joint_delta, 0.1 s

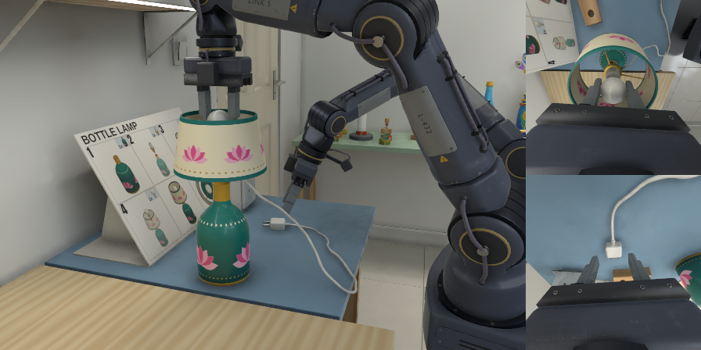R joints -4 50 40 93 -66 51 43, 522 48 66, 34 19 -92, -50 87 0, 54. L joints 1 24 4 56 -22 101 100, 504 315 294, -1 0 -100, -98 -19 1, 43. Torso joints 399. Camera -24 948 440, 54 -79 -28, -83 -56 -1

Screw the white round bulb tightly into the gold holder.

R500500500499500500500500 L523500538502485499229490
